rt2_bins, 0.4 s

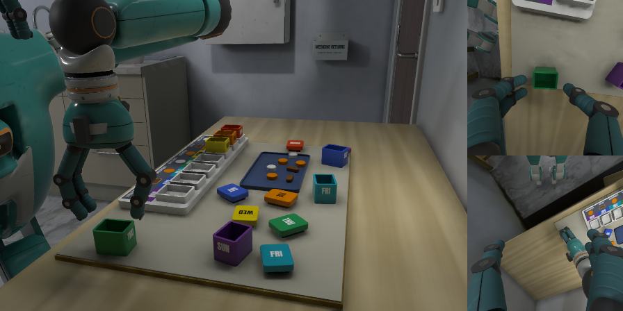R 370 -36 307, 0 0 -100, 0 100 0, 126, tips 0 -75 146, 12 74 147, -12 74 147. L 473 71 75, 0 0 -100, 85 52 0, 58, tips 0 38 145, 12 -37 146, -12 -37 147. Base. Camera 923 -162 310, -65 69 -33, 73 68 -3

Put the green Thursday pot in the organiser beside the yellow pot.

0 128 128 128 128 128 128 0 128 128 128 128 128 128 128 128 128 129 128 108 128 128 126 137 128 128 128 128 128 128 128 128 128 128 128 128
